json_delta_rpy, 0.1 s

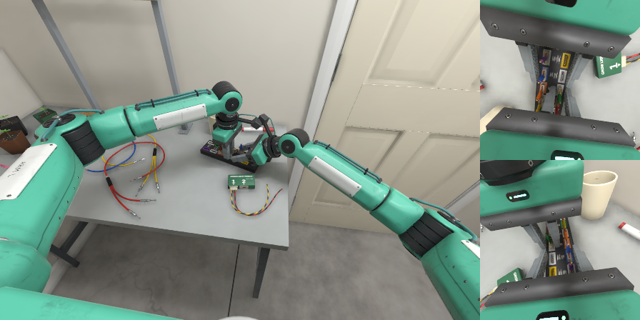R 657 92 35, 26 80 -55, 95 -31 0, 52. L 649 127 39, 0 1 -100, -95 32 0, 18. Camera 133 12 531, 70 10 -71, 15 -99 0

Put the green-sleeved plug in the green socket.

{}
